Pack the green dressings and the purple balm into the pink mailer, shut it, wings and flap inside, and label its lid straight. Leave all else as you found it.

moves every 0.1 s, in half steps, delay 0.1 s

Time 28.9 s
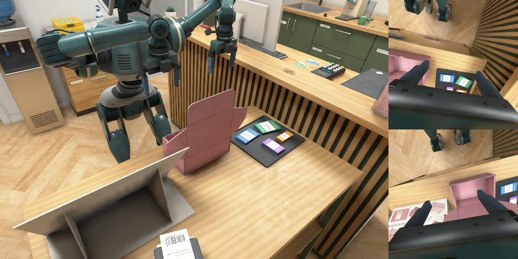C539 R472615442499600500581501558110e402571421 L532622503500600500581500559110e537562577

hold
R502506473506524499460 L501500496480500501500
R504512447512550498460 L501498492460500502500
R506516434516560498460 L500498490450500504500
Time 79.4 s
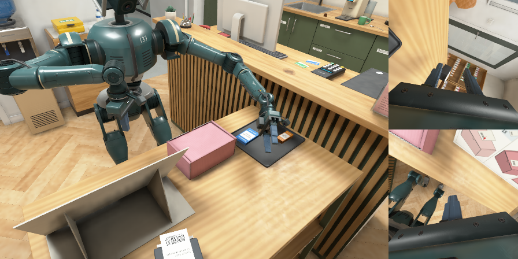C539 R441642419500600500481500402000e366590412 L568652407489528405511405471051e548626530

B502497491
B502497489
B502496488
B503495487
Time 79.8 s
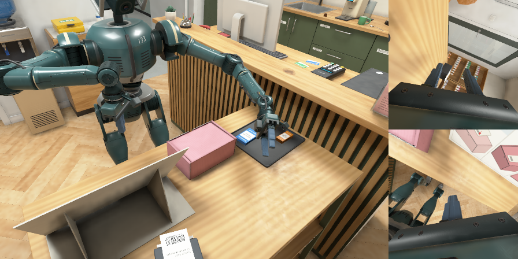C539 R437642417500600500478500402000e362590412 L564652402486528405511405471051e547626525

B503495486
B503495484
B503495484
B504494483
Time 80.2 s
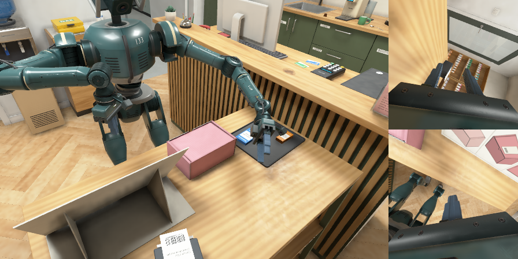C539 R432642414500600500474500403000e356590413 L558652394482528406509405470051e546626518

B504494482
B504494482
B504494482
B504494482
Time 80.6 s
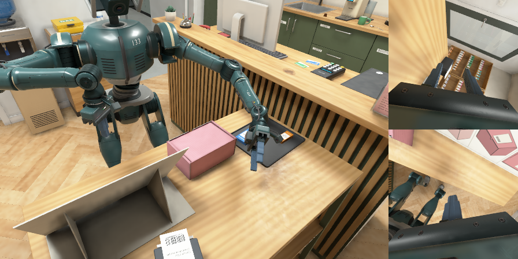C539 R424642411500600500469500405000e349590414 L549652384478528407508405470051e544626509

B503494482
B503494482
B503494483
B504495484
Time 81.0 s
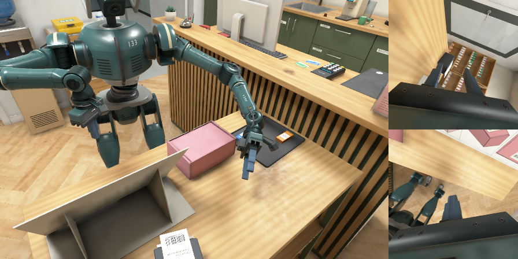C539 R417642408500600500464500407000e342590415 L540652375473528408506405470051e541626500

B504495485
B503495485
B502495486
B502496488
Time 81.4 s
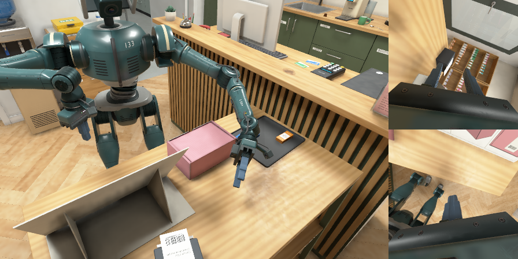C539 R410642406500600500460500408000e335590416 L532652367468528409505405469051e539626492

B502497489
B502497491
B502497492
B502498494
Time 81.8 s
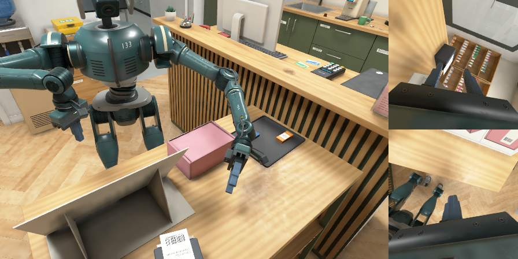C539 R405642405500600500457500410000e331590418 L525652362465528410504405469051e536626486

B501499495
hold
hold
B500499499
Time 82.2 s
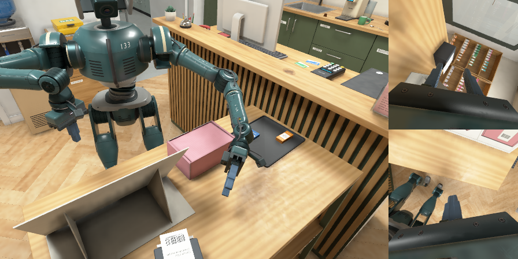C539 R403642404500600500456500410000e329590418 L523652360464528411503405469051e536626484

hold
B501499498
B501499497
B501499495
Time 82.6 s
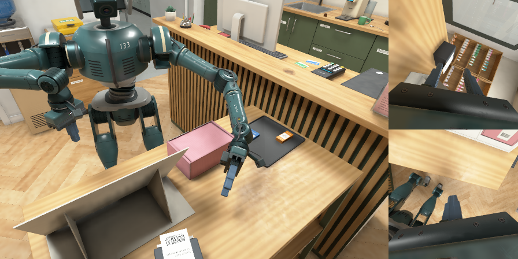C539 R402642404500600500455500411000e328590418 L522652360464528411503405469051e535626483

B501499495
B501498494
B501498494
B502497493
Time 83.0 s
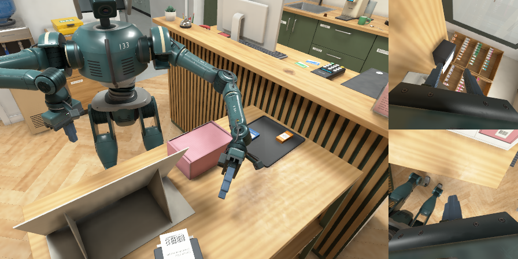C539 R400642404500600500454500411000e327590419 L519652357463528411503405469051e534626481

B502497493
B502497492
B501498491
B502497491
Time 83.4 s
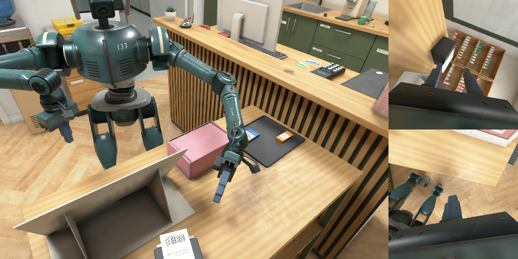C539 R397642403500600500452500412000e324590420 L515652354461528412502405469051e533626477

B502497491
B502497491
B502497491
B502497491
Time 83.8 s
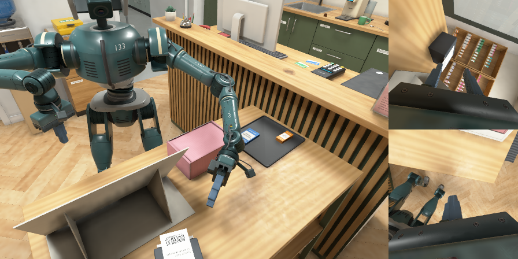C539 R393642402500600500450500414000e320590421 L509652350458528413501405469051e531626473

B502497491
B501497492
B501497492
B501498493
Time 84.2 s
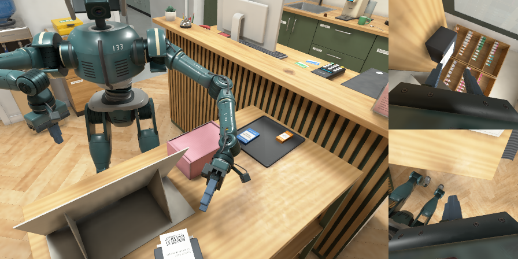C539 R389642402500600500448500415000e317590422 L504652347456528414500405469051e528626469

B502498493
B502498494
B501498494
B501498495
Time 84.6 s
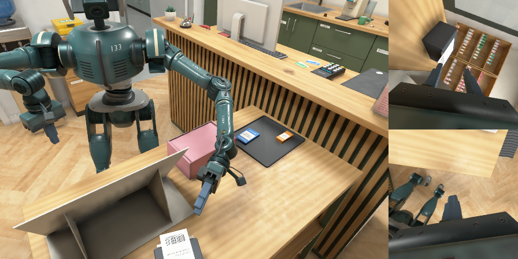C539 R386642401500600500446500416000e314590423 L500652344454528415500405469051e527626466

B501499496
B501499497
B500499497
hold
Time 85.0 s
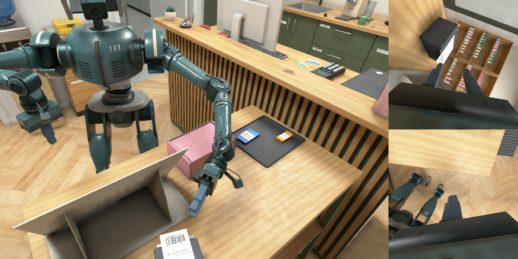C539 R384642401500600500445500417000e312590424 L497652342453528416499405469051e526626464

hold
hold
hold
hold
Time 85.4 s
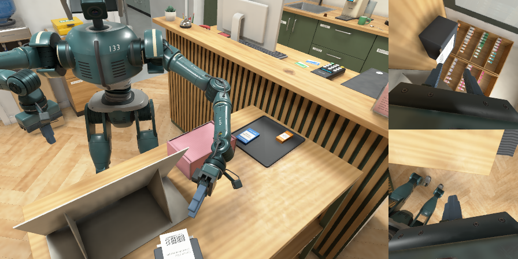C539 R384642401500600500445500417000e312590424 L497652342453528416499405469051e525626463

L495530505
L491558507500502500500
L484554490
L479528469
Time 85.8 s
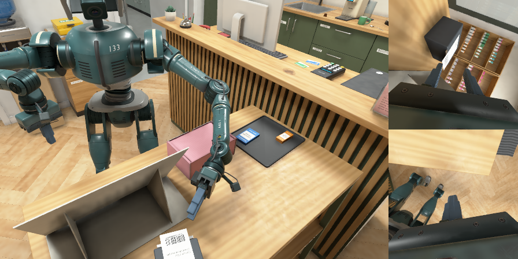C539 R384642401500600500445500417000e312590424 L496658343453528416499405469051e524630464

L476514463
L483510470
L492506485
hold
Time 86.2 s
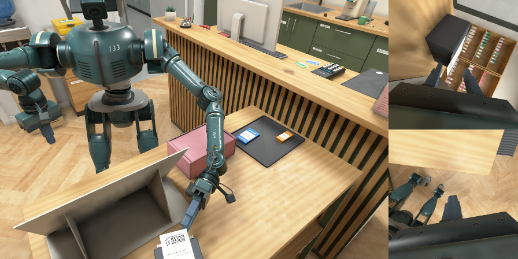C539 R384642401500600500444500417000e312590424 L491662336452527417499405469051e517633457

hold
L500500500500500500460
L500500500500500500460
L500500500500500500460
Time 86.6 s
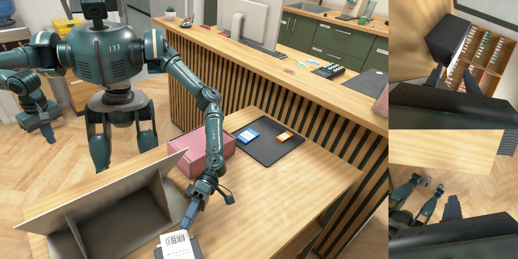C539 R384642401500600500445500417000e312590424 L491662336452527416499405469045e517633456

L500500500500500500460
hold
hold
hold
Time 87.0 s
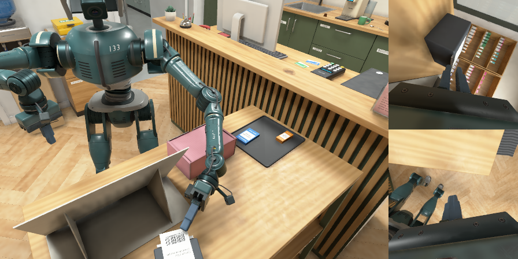C539 R384642401500600500445500417000e312590424 L491662336452527416499405469009e517633456

hold
hold
hold
L500458498
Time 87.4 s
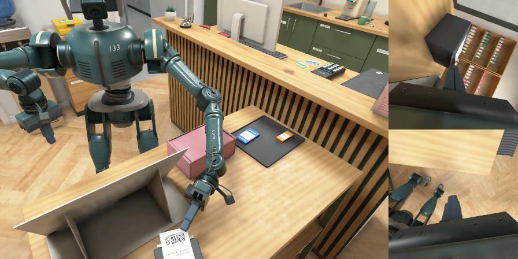C539 R384642401500600500445500417000e312590424 L491662336452527416499405469000e517633456

L498418498
L498400500
L500412500
L502446498
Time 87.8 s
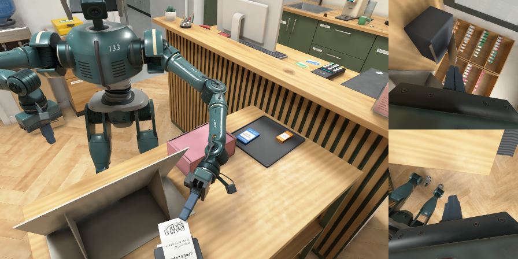C539 R384642401500600500444500417000e312590424 L491646336453528416499405469000e521625457

hold
hold
L500500500
B500500501
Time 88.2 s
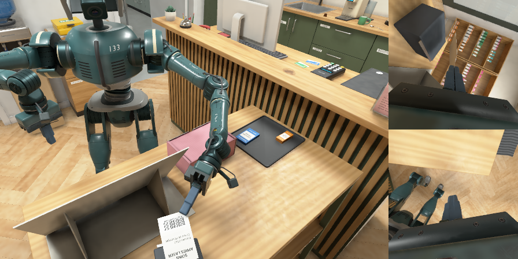C539 R384642401500600500445500417000e312590424 L491642336453528417499405469000e522620457

B499500508
B496500522
B494500539
B491501553
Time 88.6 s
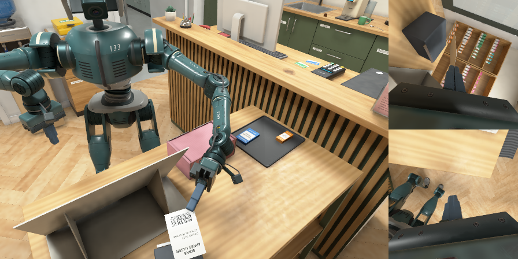C539 R388642401500600500448500415000e314590422 L498642340456528415500405469000e524620461

B490501563
B489500569
B489500571
L498500500 B489500570
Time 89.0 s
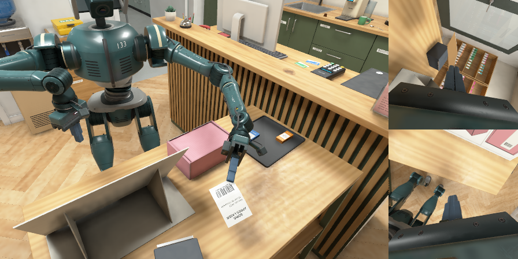C539 R408642404500600500465500406000e331590412 L528642365473528408506405470000e530620486

B489501565
B491500554
B493500541
B496500526
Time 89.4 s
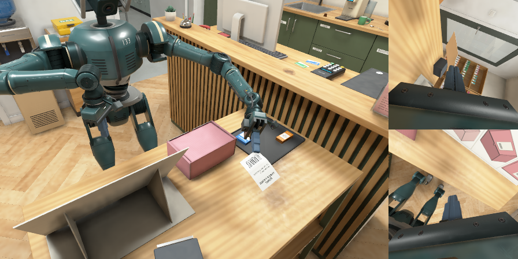C539 R426642411500600500482500402000e350590404 L551642394489528404511405471000e532620515

hold
hold
hold
hold
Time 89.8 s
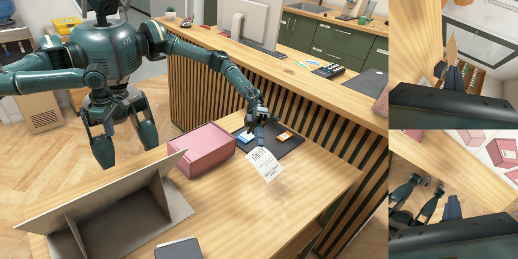C539 R429642412500600500485500401000e355590403 L554642398492528404512405471000e531620522

hold
L469496523500500502500
L438492546501500506500
L422488560501500506500
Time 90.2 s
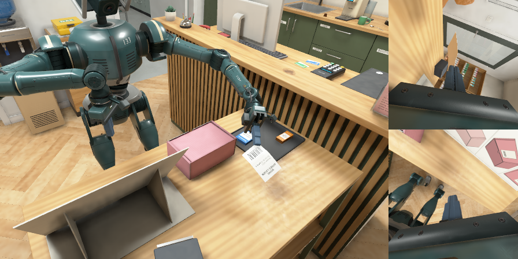C539 R429642412500600500485500401000e355590403 L550642401492528404513405471000e532620524

R506500501 L422488558503500506500
R542500500503504491500 L421490554503502508500
R583500500506508485500 L419488553501502508500
R605500500506510483500 L419490555501502508500
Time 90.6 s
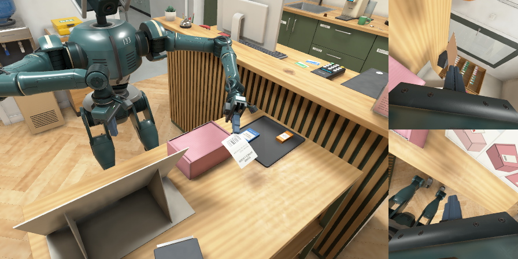C539 R435642412504600501483502401000e357590402 L534640414491529405518406469000e535609539

R607502500505512481500 L419492555501502508500
R607502498505512479500 L419496555503502508500
R607500498505510479500 L419502555503500506500
R607498500507510481500 L422508556503500506500e492468526
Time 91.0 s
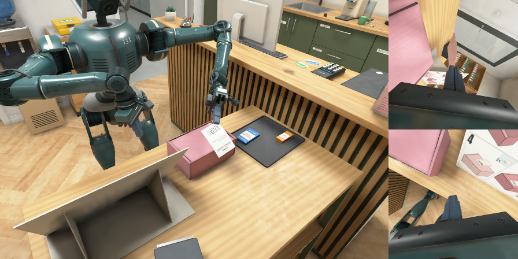C539 R457642412517598505476509403000e371592402 L517639426489530405523408468000e535594547

R607500500507512481500 L427512554503500506500e494492529
R609500498505512479500 L454508533e500506524
R607498498505510479500 L482502513e499504506
R607498498505510479500 Le500502502
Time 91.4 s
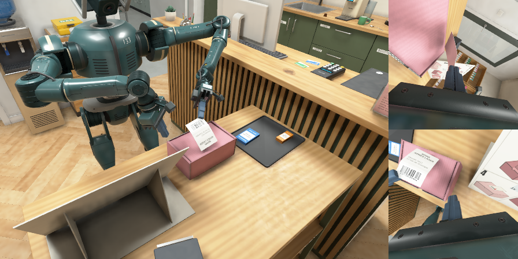C539 R480642412531595508470517406000e386595406 L505640436488531406525409467000e533591552

R599500499505510481500 L500500498500502502500
R564498498502508488500
hold
L500500500
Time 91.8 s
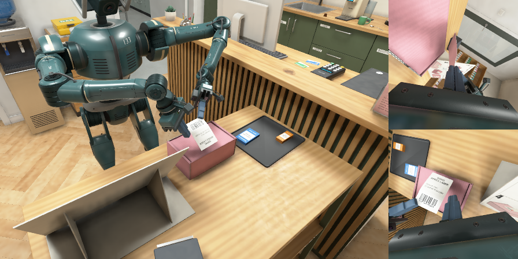C539 R497642412541591508467523409000e399598411 L505640436487531406526409467000e534591552

hold
hold
hold
L497504505497496505500
L494510511492494511500e501548518
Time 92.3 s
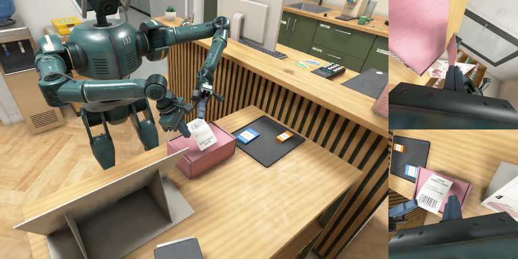C539 R496642412541591508467523409000e399598411 L505641435487531406526409467000e534592552

L492514515488492516500e500564526
L496512515488492514500e500554526
L495506509493496509500
hold
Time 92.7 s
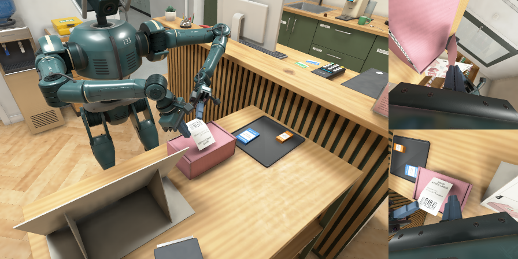C539 R496642412541591508467523409000e399598411 L504643438490523403536410475000e534602557

R500502500 L500500500498500500500
hold
hold
L497530505498500502500
